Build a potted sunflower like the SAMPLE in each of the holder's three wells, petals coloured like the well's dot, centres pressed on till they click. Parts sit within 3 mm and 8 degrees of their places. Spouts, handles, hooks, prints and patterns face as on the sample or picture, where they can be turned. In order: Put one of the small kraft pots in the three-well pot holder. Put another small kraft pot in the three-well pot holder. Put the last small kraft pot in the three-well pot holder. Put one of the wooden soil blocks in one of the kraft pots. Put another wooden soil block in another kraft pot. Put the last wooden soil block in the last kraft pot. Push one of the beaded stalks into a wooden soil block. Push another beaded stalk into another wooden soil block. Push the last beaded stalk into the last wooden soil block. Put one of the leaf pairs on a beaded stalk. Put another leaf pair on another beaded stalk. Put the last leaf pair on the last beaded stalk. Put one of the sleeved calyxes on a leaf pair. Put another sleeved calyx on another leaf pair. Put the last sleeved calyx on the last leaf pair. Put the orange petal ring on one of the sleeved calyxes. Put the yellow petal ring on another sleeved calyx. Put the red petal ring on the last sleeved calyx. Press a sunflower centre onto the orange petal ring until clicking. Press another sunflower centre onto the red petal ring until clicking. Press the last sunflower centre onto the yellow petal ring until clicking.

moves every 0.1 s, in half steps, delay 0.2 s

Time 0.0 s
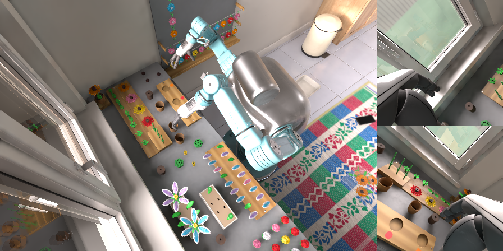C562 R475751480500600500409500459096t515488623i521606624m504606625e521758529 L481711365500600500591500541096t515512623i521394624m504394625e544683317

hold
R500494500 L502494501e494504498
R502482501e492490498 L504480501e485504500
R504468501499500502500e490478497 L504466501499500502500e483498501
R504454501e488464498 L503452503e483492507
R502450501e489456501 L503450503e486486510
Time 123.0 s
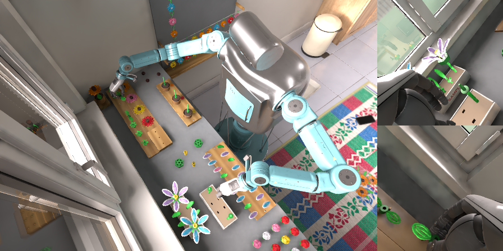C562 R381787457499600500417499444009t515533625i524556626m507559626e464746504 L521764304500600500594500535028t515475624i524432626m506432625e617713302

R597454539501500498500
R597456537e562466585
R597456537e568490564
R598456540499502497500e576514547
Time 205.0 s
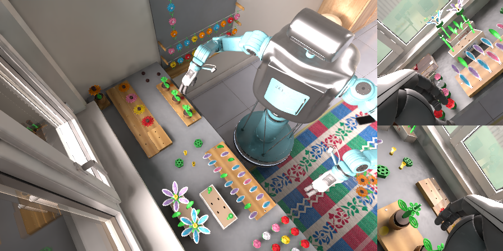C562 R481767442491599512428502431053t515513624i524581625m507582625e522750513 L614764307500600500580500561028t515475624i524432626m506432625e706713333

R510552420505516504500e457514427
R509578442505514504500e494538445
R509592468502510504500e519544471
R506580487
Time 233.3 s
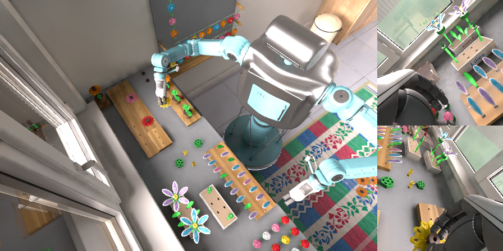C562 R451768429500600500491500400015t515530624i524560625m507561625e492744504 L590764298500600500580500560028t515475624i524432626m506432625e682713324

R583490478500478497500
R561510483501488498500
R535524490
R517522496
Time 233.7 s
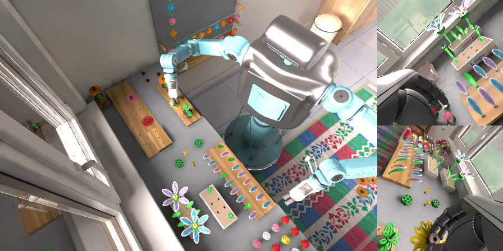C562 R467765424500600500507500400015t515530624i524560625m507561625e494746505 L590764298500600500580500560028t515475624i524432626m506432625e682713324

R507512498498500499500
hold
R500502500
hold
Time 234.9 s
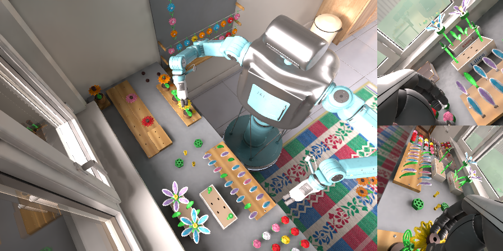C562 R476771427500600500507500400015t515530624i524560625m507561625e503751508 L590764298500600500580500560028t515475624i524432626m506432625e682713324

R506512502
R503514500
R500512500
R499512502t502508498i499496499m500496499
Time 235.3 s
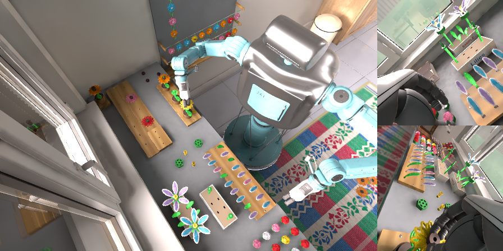C562 R478773428500600500508500400015t515530624i524560625m507561625e506753508 L590764298500600500580500560028t515475624i524432626m506432625e682713324

R500510500
hold
hold
hold
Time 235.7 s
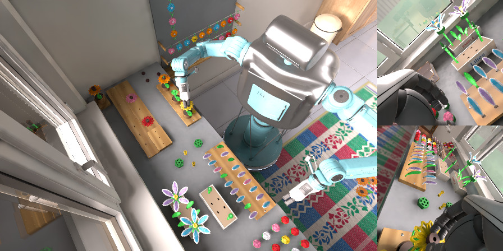C562 R478775428500600500508500400015t516530624i524560626m507560625e506753509 L590764298500600500580500560028t515475624i524432626m506432625e682713324

hold
hold
R500510500
R500520500
R500524500
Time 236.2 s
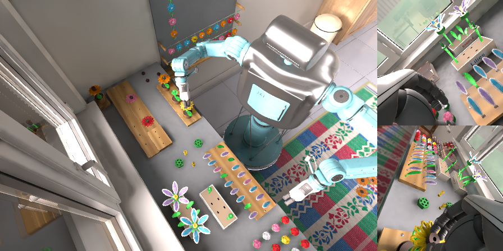C562 R478775428500600500508500400015t516530624i524560626m507560625e507754509 L590764298500600500580500560028t515475624i524432626m506432625e682713324

R500520500
hold
R499504502t500508498
hold
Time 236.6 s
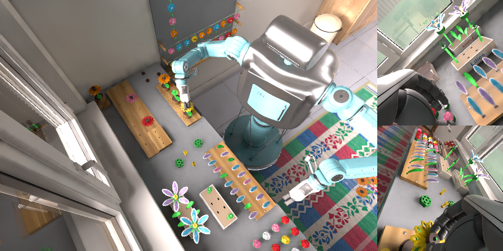C562 R478780428500600500508500400015t516530624i524560626m507560625e508755509 L590764298500600500580500560028t515475624i524432626m506432625e682713324

R500500500
Rt500506498i500497499m500498498
Rt500502500i500499500m500499500
R500498500t500499500i500501500m500501500
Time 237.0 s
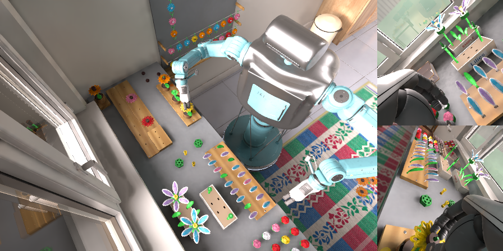C562 R478780428500600500507500400015t516530624i524560626m507560625e509755509 L590764298500600500580500560028t515475624i524432626m506432625e682713324

Rt500499500i500502500m500501500
Rt500498500i500502500m500502500
R500498500t500498500i500503500m500503500
R500494500t500495500i500507500m500507500
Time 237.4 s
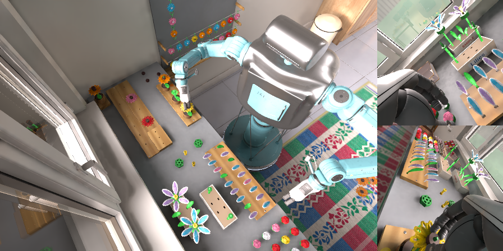C562 R478780428500600500508500400018t516529624i524562626m507562625e508755509 L590764298500600500580500560028t515475624i524432626m506432625e682713324

R500480500t500491500i500511500m500510500
R496464499500502500500t500494500i500508500
R473456495500506500500
R444460492500512500500
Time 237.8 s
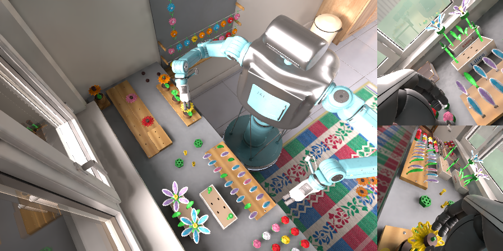C562 R477777428500600500507500400034t515522624i524571626m507570625e507753509 L590764298500600500580500560028t515475624i524432626m506432625e682713324

R417482491500518500500
R402510489500524500500
R397528487500528500500
R397536487500530503500
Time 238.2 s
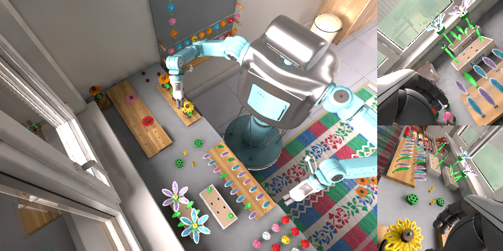C562 R464771426500600500497500400037t515521624i524573626m507573625e497749505 L590764298500600500580500560028t515475624i524432626m506432625e682713324

R398540488500530503500
R400542489499530502500e471502463
R401546488499528502500e472508456
R404552487500526503500e473510449
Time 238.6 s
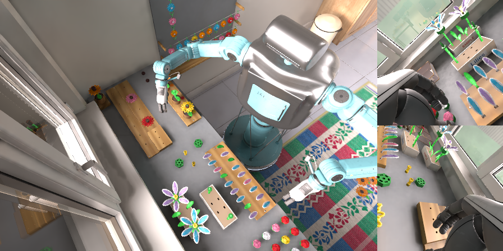C562 R442778424501600500476500403037t515521624i524573626m507573625e490747499 L590764298500600500580500560028t515475624i524432626m506432625e682713324

R411560488502522501500
R422566490502518501500
R447564492
R473554495
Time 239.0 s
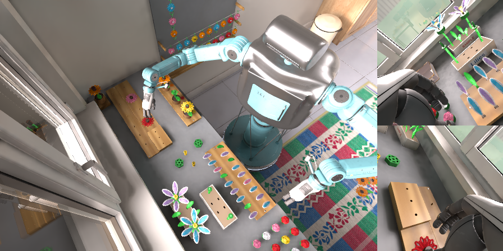C562 R423790421501600500459501409037t515521624i524573626m507573625e485749487 L590764298500600500580500560028t515475624i524432626m506432625e682713324

R491532498
hold
hold
hold
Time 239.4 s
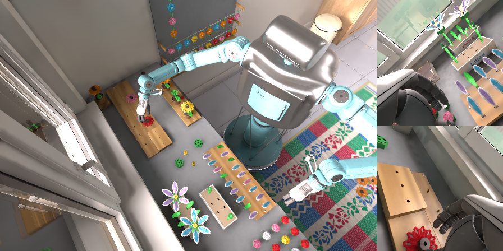C562 R417798421500600500457501410037t515521624i524573626m507573625e484751483 L590764298500600500580500560028t515475624i524432626m506432625e682713324

R500518500499502502500t500502500i499498500m499499500
R500536500t500506499i499496499m499497499
R500542500t500503500i500497500m500498500
R500534500t500502500i500498500m500499500
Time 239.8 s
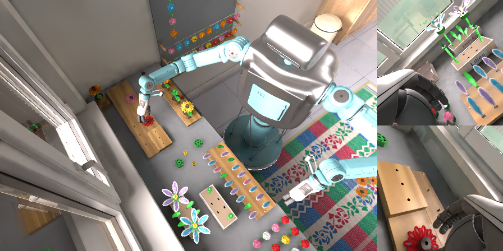C562 R417802421499600500456500410034t515523624i524571626m506572625e485753482 L590764298500600500580500560028t515475624i524432626m506432625e682713324

R500520500t500505499i500497499m500498499
Rt499500500i500499500m500499500
Rt500503500i500498500m500498500
Rt500505500i500497500m500497500
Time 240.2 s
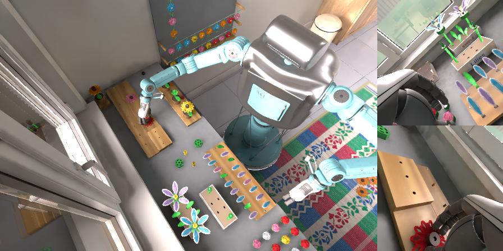C562 R417807420499600500456500410027t515526624i524568625m506570625e486754481 L590764298500600500580500560028t515475624i524432626m506432625e682713324

Rt500506499i500497499
Rt500506499i500496499m500497499
Ri500497500m500497500
hold
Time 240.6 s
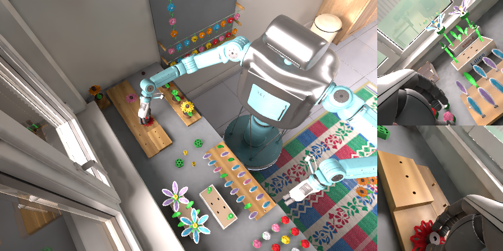C562 R417807421499600500456500410020t515531623i524565624m506567624e486754481 L590764298500600500580500560028t515475624i524432626m506432625e682713324

Rt500503499i500498500m500498500
Ri500498500
Rt500501500
Rt500500501
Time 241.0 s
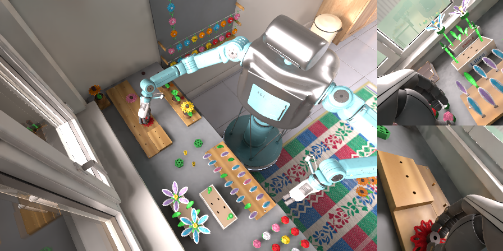C562 R417807421499600500456500410017t515532623i524564625m506564624e486754481 L590764298500600500580500560028t515475624i524432626m506432625e682713324

hold
R500500500t500501500
Rt501502499m500499500
hold
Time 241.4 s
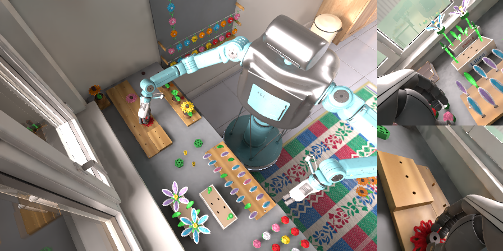C562 R417806420499600500456500410017t515531624i524563625m506564624e486754481 L590764298500600500580500560028t515475624i524432626m506432625e682713324

hold
hold
hold
R500498500
R500496500i500498500
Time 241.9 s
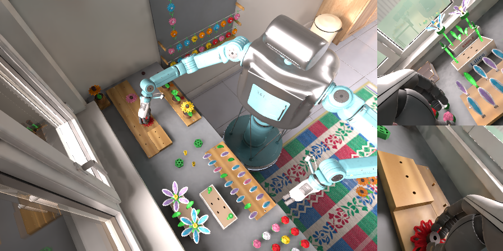C562 R417806420499600500456500410016t515532623i524563625m506563624e486754481 L590764298500600500580500560028t515475624i524432626m506432625e682713324

R500488500
R500478500t500501500
R500470500i499498499
R502462501t500502500
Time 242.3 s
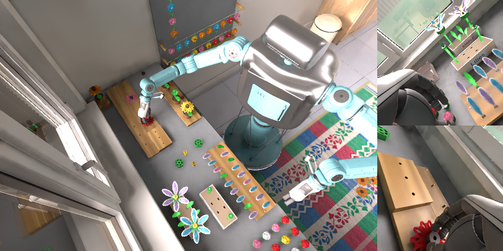C562 R417804421499600500456500410016t515532623i524563626m506563624e485753482 L590764298500600500580500560028t515475624i524432626m506432625e682713324

R512442510
R524424525
R539418540
R553420552t501503499
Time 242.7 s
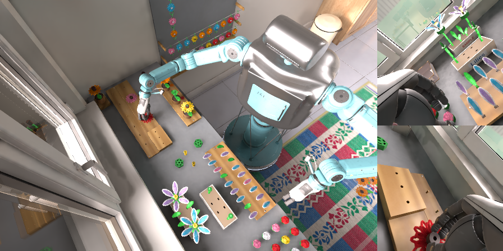C562 R419792423499600500456500410016t515531624i524563625m506563624e485749488 L590764298500600500580500560028t515475624i524432626m506432625e682713324

R559426560t501504499i500497500m500499500e538486570
R563432565
R565438569t500505499i500496499m500498500
R568442572
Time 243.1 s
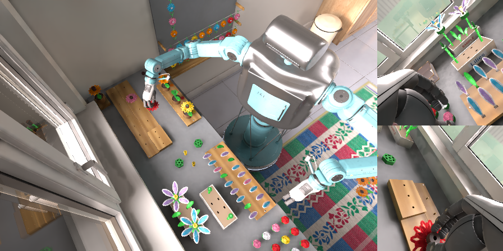C562 R431776435499600500456499410016t515532624i524563626m506563625e493746503 L590764298500600500580500560028t515475624i524432626m506432625e682713324

R571450575
R569464573t501506499i499496499m500498499
R550492555
R530518533
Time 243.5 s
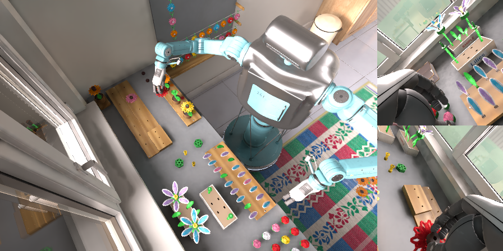C562 R446766451499600500456499410015t515532624i524562625m506562625e506750511 L590764298500600500580500560028t515475624i524432626m506432625e682713324

R513522516t501505499
R505512507t501504499m500499500
hold
R502502501
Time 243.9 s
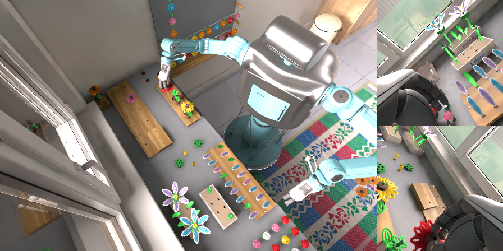C562 R450768455499600500456499410015t515532624i524562625m506562624e511753512 L590764298500600500580500560028t515475624i524432626m506432625e682713324

hold
hold
R514502499
R530506499
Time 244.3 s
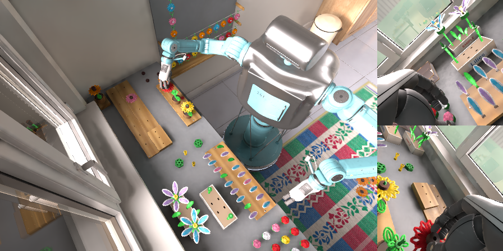C562 R450769455499600500456500410015t515532624i524562625m506562625e512753512 L590764298500600500580500560028t515475624i524432626m506432625e682713324

R536508501
R531510500
R527510499
R521510499500498500500
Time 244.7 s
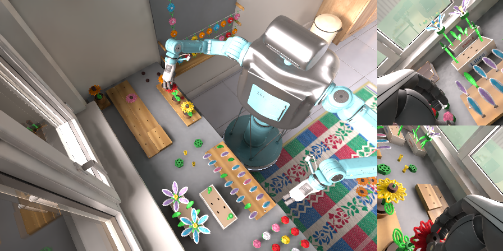C562 R457770455499600500456500410015t515532624i524562625m506562625e517755513 L590764298500600500580500560028t515475624i524432626m506432625e682713324

R513512500
R506514499
R503512500
R500512500
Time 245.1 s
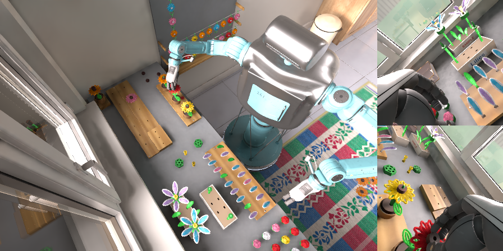C562 R460773455499600500457500410015t515532624i524562625m506562625e521757513 L590764298500600500580500560028t515475624i524432626m506432625e682713324

R500512500
R500510500
hold
R500502500
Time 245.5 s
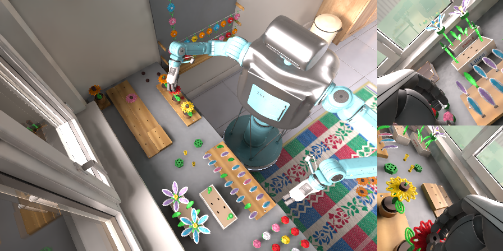C562 R460775455499600500457500410015t515532624i524562625m506562625e522758513 L590764298500600500580500560028t515475624i524432626m506432625e682713324

hold
hold
R500510500
R502520501
R502522501
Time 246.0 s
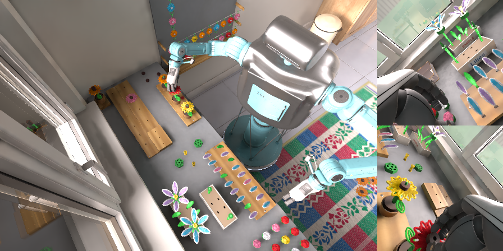C562 R460776455499600500457500410015t515532624i524562625m506562625e522758513 L590764298500600500580500560028t515475624i524432626m506432625e682713324

R500518500
Rt502505499
R500504500
hold
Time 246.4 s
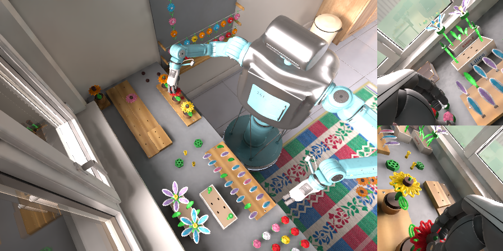C562 R460780455499600500457500410015t515532624i524562625m506562625e524759512 L590764298500600500580500560028t515475624i524432626m506432625e682713324

hold
Rt501504499i499497499m500499500
R500498500t500501500i500499500m500499500
Rt500499500i500501500m500501500
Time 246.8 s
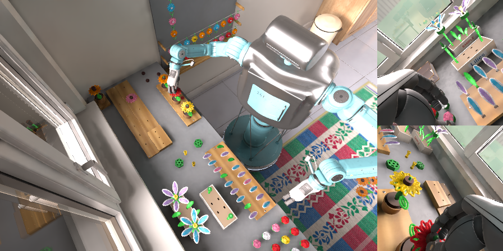C562 R460780455499600500457500410015t516532624i524562625m506562625e524759512 L590764298500600500580500560028t515475624i524432626m506432625e682713324

Rt500499500i500501500m500502500
R500498500t500498500i500502500m500503500
R500494500t500497500i500503500m500503500
R500480500t500494500i500506500m500506500
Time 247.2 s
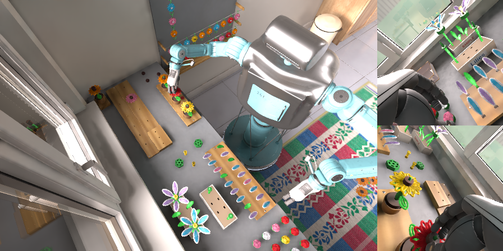C562 R460780455499600500457500410018t516530624i524564626m506564625e524759513 L590764298500600500580500560028t515475624i524432626m506432625e682713324

R497466503500502500500t500489500i500510500m500511500
R488452521502510501500t500489500i500511500m500511500
R477448543502518501500
R466466563502526501500
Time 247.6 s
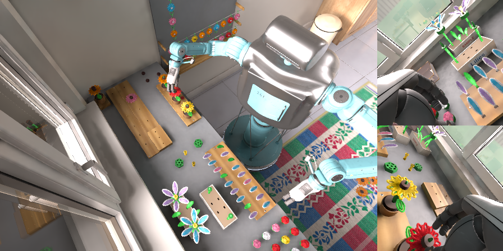C562 R459773457499600500454500411039t515520625i524574626m506574625e521757513 L590764298500600500580500560028t515475624i524432626m506432625e682713324

R459486575503530503500
R462500567504528501500
R472506552504524501500
R477508543505522504500
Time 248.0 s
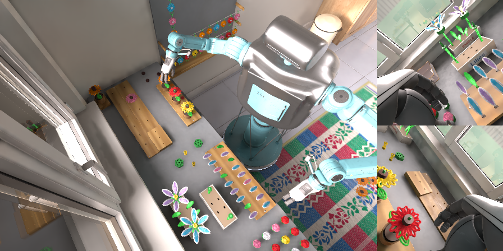C562 R451769471498600502438501422045t515517624i524577626m506577625e522755515 L590764298500600500580500560028t515475624i524432626m506432625e682713324

R478506542503522503500
R477508543503522503500
R475508542503522503500
R477508540503522503500
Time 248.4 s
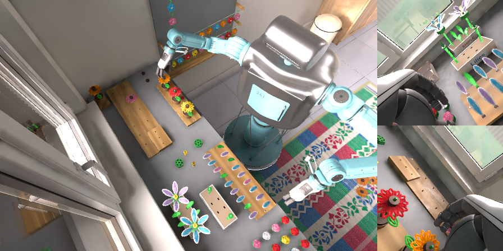C562 R446770480497600505426501433045t515517624i524577626m506577625e523755516 L590764298500600500580500560028t515475624i524432626m506432625e682713324

R477508540503522503500
R478510542503522503500
R478512542504522501500
R477512540504522501500
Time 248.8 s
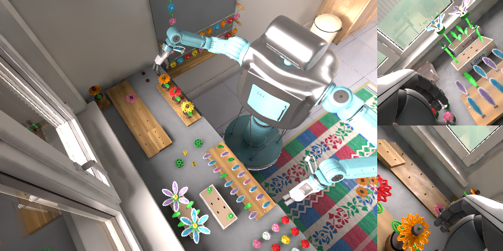C562 R441772489497600507416501446045t515517624i524577626m506577625e524755516 L590764298500600500580500560028t515475624i524432626m506432625e682713324

R477512540503522503500
R478514539503522503500
R478518539503520503500
R479522537503520503500
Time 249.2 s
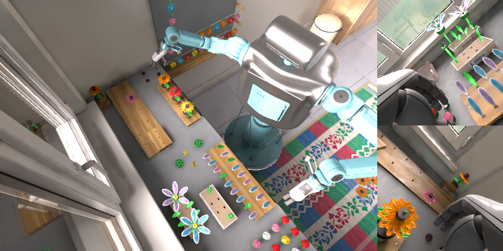C562 R437775498497599510408501461045t515517624i524577626m506577625e523755515 L590764298500600500580500560028t515475624i524432626m506432625e682713324

R478526539503522503500
R474542546503526503500
R472562549503530503500
R477580540503528503500
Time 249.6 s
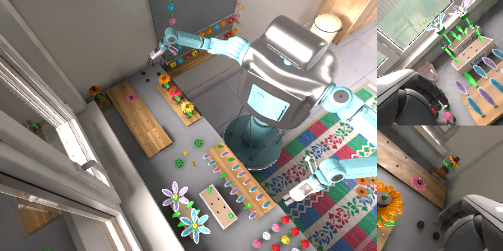C562 R432781507498599512403501477045t515517624i524577626m506577625e523757514 L590764298500600500580500560028t515475624i524432626m506432625e682713324

R485586527503522503500
R494578513504512501500
R497560503
R500532500
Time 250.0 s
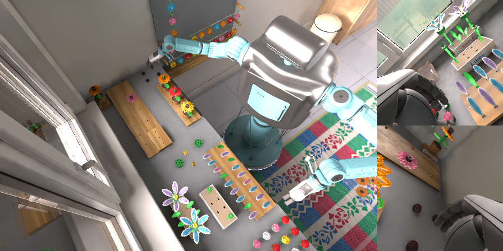C562 R428798513499599514400500492045t515517624i524577626m506577625e523762510 L590764298500600500580500560028t515475624i524432626m506432625e682713324

hold
hold
hold
R501518498
R503536497
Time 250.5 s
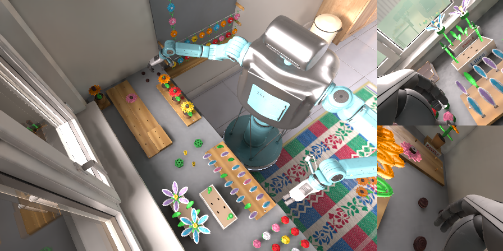C562 R428802514499599515400500492045t515517624i524577626m506577625e524763509 L590764298500600500580500560028t515475624i524432626m506432625e682713324

R503542497
R501534498
R502520501
hold
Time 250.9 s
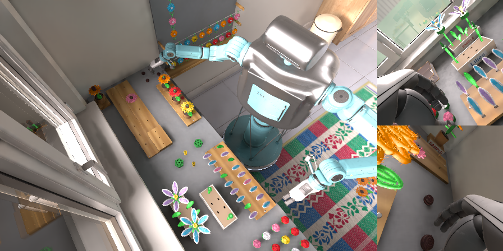C562 R428809513499599515400500492045t515517624i524577626m506577625e524765507 L590764298500600500580500560028t515475624i524432626m506432625e682713324

hold
R500500500
Rt500504500i500497500m500498500
Rt500506500i500495500m500496500
Ri500495500m500496500
Rt500505500i500494500m500496500
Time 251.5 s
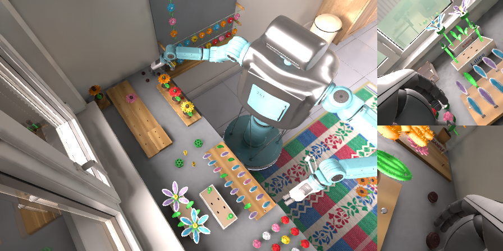C562 R429810513499599515400500492042t515519624i524576626m506576625e525765507 L590764298500600500580500560028t515475624i524432626m506432625e682713324

Rt500504500i500494500m500496500
Rt500504500i500494500m500496500
Rt499504500i500494500m500496500
Rt499504500i500494500m500496500
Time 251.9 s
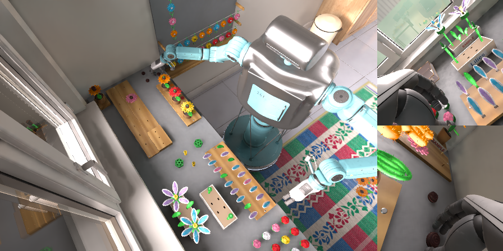C562 R429810513499599515400500492030t516525625i524568626m506571625e525765507 L590764298500600500580500560028t515475624i524432626m506432625e682713324

Rt500505500i500494500m500496500
Rt501500500i500499500m500496501
Rm500496500
Rt500499499m500495500
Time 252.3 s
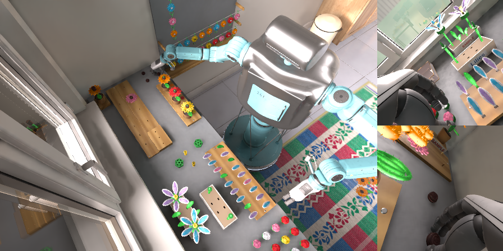C562 R429810513499599515400500492022t515528625i524563626m506566625e525765507 L590764298500600500580500560028t515475624i524432626m506432625e682713324

Rt500504499i499496499m500499499
Rt500509498i499494499m500499499
R500498500t500510498m500499499
R500482500t500508499i499496499
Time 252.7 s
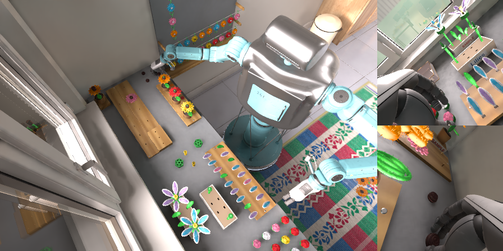C562 R429810513499599515400500492021t515527624i524562626m506563625e525765507 L590764298500600500580500560028t515475624i524432626m506432625e682713324

R498462499499498502500
R500446497499490502500t501506499m500497499
R502440494500482500500
R503440490501474498500
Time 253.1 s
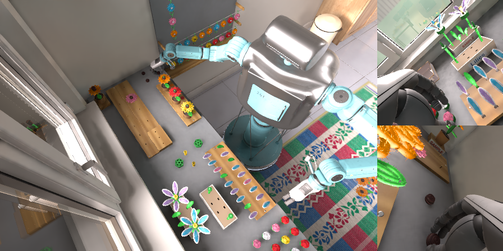C562 R428805513498599515400499491020t514528625i524562626m506564625e525763509 L590764298500600500580500560028t515475624i524432626m506432625e682713324

R504440485500468500500
R508442481500464500500
R509446476500462500500
R509458476498468499500
